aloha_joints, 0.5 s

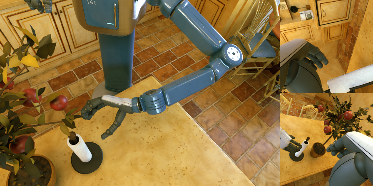R joints 139 38 -79 130 109 -98 94, 412 -66 692, 0 0 -100, 100 0 0, 136, tips 21 -16 175, 30 148 177, 6 149 178, -18 150 173, -40 147 146. L joints 54 58 -64 113 117 -39 -125, 691 104 294, 69 -54 -49, 63 77 4, 94, tips 21 -9 176, 29 -124 178, 5 -124 178, -18 -125 173, -38 -126 155. Torso joints 604. Camera 972 276 1043, -54 -2 -84, -15 99 8
[0.948, 1.014, -1.117, 1.971, 2.037, -0.674, -2.174, 0.69, 0.021, -0.009, 0.176, 0.029, -0.124, 0.178, 0.005, -0.124, 0.178, -0.018, -0.125, 0.173, -0.038, -0.126, 0.155, 2.429, 0.668, -1.379, 2.268, 1.908, -1.706, 1.638, 1.00, 0.021, -0.016, 0.175, 0.030, 0.148, 0.177, 0.006, 0.149, 0.178, -0.018, 0.150, 0.173, -0.040, 0.147, 0.146, 0.604]

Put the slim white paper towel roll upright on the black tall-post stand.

[0.949, 1.121, -1.074, 2.067, 2.095, -0.694, -2.161, 0.69, 0.021, -0.009, 0.176, 0.029, -0.124, 0.178, 0.005, -0.125, 0.178, -0.018, -0.125, 0.173, -0.039, -0.128, 0.155, 2.429, 0.668, -1.380, 2.265, 1.906, -1.707, 1.635, 1.00, 0.021, -0.015, 0.175, 0.030, 0.148, 0.177, 0.006, 0.149, 0.178, -0.018, 0.150, 0.173, -0.040, 0.147, 0.146, 0.603]
